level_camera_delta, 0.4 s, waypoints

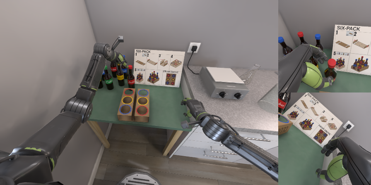R 266 493 356, -1 88 47, -1 -47 88, 44, tips 15 17 124, 24 76 125, 6 76 125, -10 40 66, -22 39 60. L -90 356 628, 54 82 18, 32 0 -95, 44, tips 15 -17 124, 24 -76 125, 6 -76 126, -10 -40 66, -21 -39 60. Base. Head 6 45. Camera 626, 0 71 71, 100 0 0

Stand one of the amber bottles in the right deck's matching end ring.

R500500500500500500499t500499500m500500500r500500501l500500500 L515517535501500499499t499500501i500500500m500500500l500500500 B500500500
